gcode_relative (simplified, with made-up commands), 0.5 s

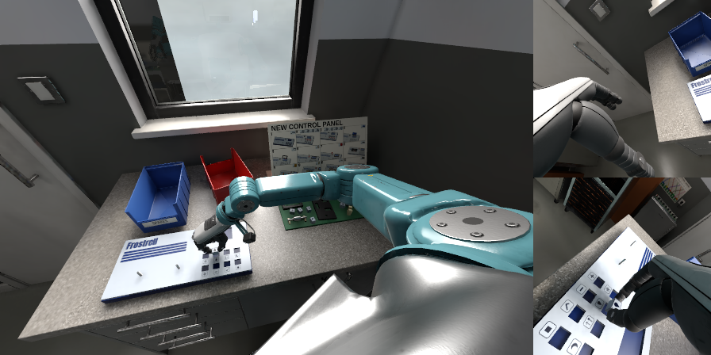R 404 -83 58, 0 0 -100, 44 90 0, 5, tips 15 32 124, 16 60 125, 7 44 63. L 419 320 352, 0 0 -100, -100 0 0, 96, tips 15 12 123, 21 -106 124, 4 -106 125. Base. Head -37 41. Camera 105 -51 565, 60 -45 -66, -60 -80 0

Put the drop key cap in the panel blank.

T1 G91 G1 X0.7 Y0.3 Z-9.0 A1.4 B0.2 C0.0 S0.0
